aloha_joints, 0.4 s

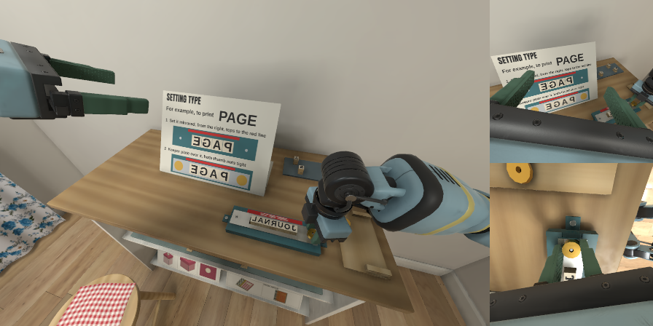R joints 102 43 -74 124 -100 101 165, 417 -172 859, 1 -2 -100, -100 -5 -1, 27. L joints 93 51 -15 132 -104 82 17, 482 206 1190, 74 -56 -37, -65 -75 -17, 110. Torso joints 363. Base. Camera 214 2 1273, 75 2 -66, 2 -100 0
[1.625, 0.884, -0.259, 2.304, -1.821, 1.432, 0.304, 1.00, 1.780, 0.752, -1.299, 2.163, -1.748, 1.761, 2.883, 0.25, 0.363, 0.000, 0.000, 0.000]

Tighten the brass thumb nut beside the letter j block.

[1.625, 0.884, -0.259, 2.304, -1.821, 1.432, 0.304, 1.00, 1.780, 0.752, -1.298, 2.165, -1.751, 1.762, 2.896, 0.34, 0.363, 0.000, 0.000, 0.000]
